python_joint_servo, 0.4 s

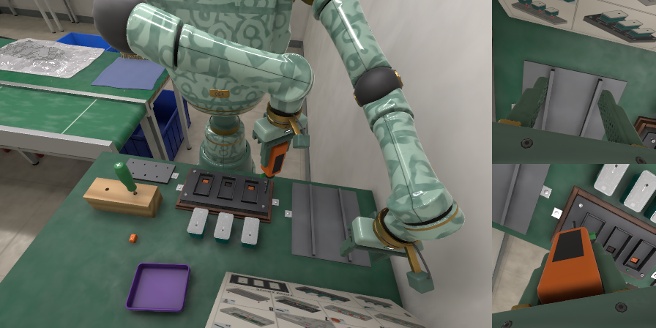R joints 87 -16 -103 72 -120 93 30, 364 153 223, 2 -1 -100, 52 -85 2, 42. L joints 56 28 -41 50 83 -109 36, 563 348 142, -1 0 -100, -13 -99 1, 60. Torso joints 450. Base. Camera 736 70 636, -64 3 -76, -2 100 5
right.servo_j([1.523, -0.287, -1.801, 1.257, -2.101, 1.619, 0.526])
right.gripper.move(0.042)
left.servo_j([0.973, 0.488, -0.724, 0.880, 1.448, -1.895, 0.629])
left.gripper.move(0.060)
torso.move(0.450)
base.move(0.000, 0.000, 0.000)

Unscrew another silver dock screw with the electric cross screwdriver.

right.servo_j([1.521, -0.302, -1.799, 1.437, -2.140, 1.633, 0.717])
right.gripper.move(0.032)
left.servo_j([0.972, 0.488, -0.724, 0.879, 1.447, -1.894, 0.628])
